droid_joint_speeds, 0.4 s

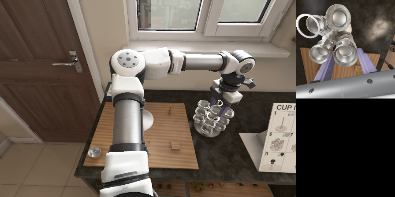R joints 3 109 94 95 72 85 -8, 574 -417 190, 1 0 -100, -100 -3 -1, 51. Torso joints 643. Base. Head -15 43. Camera 250 -22 640, 71 -19 -68, -26 -97 0

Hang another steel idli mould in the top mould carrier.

[0.00, -0.04, 0.04, 0.03, 0.04, -0.05, -0.02, 0.62, 0.000, 0.000, 0.000, 0.000, 0.00, 0.00]
